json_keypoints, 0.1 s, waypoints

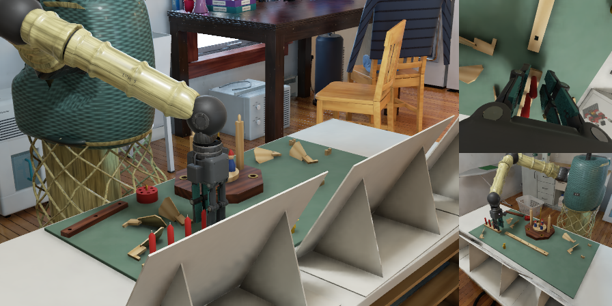R 847 -394 76, 0 0 -100, 100 -7 -1, 30. Base. Camera 1743 -1377 702, -61 72 -34, 77 64 -2
{"arm": {"points": [847.6, -394.6, 196.3, 822.0, -392.7, 76.4, 872.0, -396.0, 76.1]}, "base": [0.0, 0.0, 0.000]}

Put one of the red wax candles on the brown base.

{"arm": {"points": [848.8, -394.7, 194.3, 823.0, -392.9, 74.5, 873.0, -396.5, 74.2]}, "base": [-0.1, 0.0, 0.000]}
